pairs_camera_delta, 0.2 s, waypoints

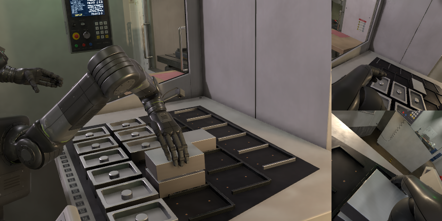R 26 136 1093, 11 97 21, 43 14 -89, 96, tips 19 -8 123, 20 115 119, 3 111 124, -13 110 120, -28 103 103. L -451 -99 1397, 79 54 -29, -54 39 -75, 96, tips 15 12 123, 21 -106 124, 4 -106 125, -13 -107 122, -28 -104 102. Camera 1373, -7 -95 -29

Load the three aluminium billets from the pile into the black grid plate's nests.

R: position x=-2 y=-14 z=-4 rotation rx=-0.2 ry=+0.1 rz=-0.2 grip=-4 thumb thumb_x=-3 thumb_y=+34 thumb_z=+1 index index_x=+0 index_y=-23 index_z=+7 middle middle_x=+1 middle_y=-17 middle_z=+1 ring ring_x=+1 ring_y=-8 ring_z=+2 little little_x=+0 little_y=+0 little_z=+0 | L: position x=-1 y=+0 z=+0 rotation rx=+0.0 ry=+0.0 rz=-0.1
